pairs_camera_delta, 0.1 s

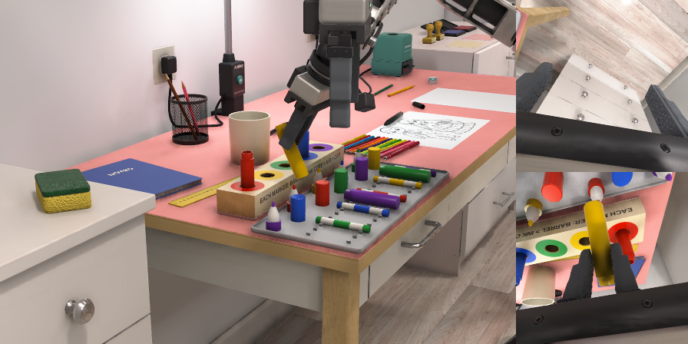R 55 -55 1292, -40 77 50, -50 27 -82, 22. L 96 -76 872, 1 95 30, -19 30 -94, 110. Base. Camera 1212, -1 -95 -30

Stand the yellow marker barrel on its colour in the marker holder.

R: position x=-6 y=-15 z=+19 rotation rx=+4.6 ry=-2.5 rz=+7.8 grip=-6 | L: position x=+0 y=+0 z=+0 | base forward=+0 left=+0 turn_left=+0.0
